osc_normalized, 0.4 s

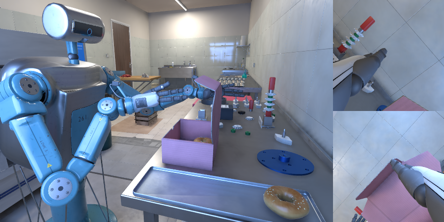R 503 27 255, 48 87 8, 87 -48 12, 31, tips 55 104 74, 27 143 97, 3 156 98. L 752 256 216, 51 -86 2, -86 -50 7, 30, tips 56 -104 74, 27 -144 97, 4 -153 102. Base. Camera 667 -702 380, -21 94 -26, 98 21 -2

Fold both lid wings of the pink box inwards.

[0.215, -0.518, -0.030, 0.055, 0.159, -0.192, 0.38, 0.017, -0.003, 0.000, 0.000, 0.000, 0.000, 0.001, -0.010, 0.004, 0.035, -0.082, -0.002, 0.000, 0.000, 0.000, 0.38, 0.000, 0.000, 0.000, 0.000, 0.000, 0.000, 0.000, 0.000, 0.000, 0.000, 0.000, 0.000]
